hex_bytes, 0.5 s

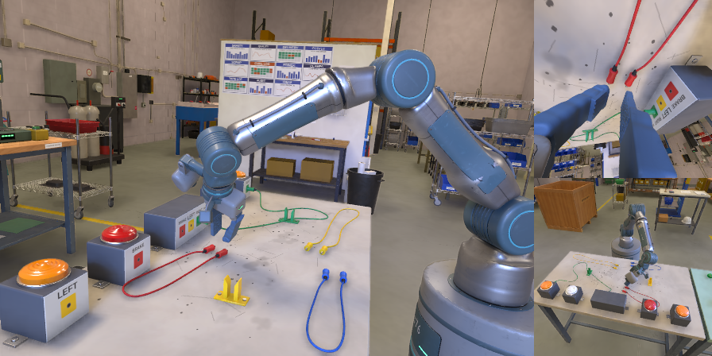R -95 316 813, -4 85 53, -87 -29 40, 23. Base. Camera 384, 2 22 98, 100 -7 0

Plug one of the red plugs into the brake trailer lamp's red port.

8567B581B88678B901BCF800800800
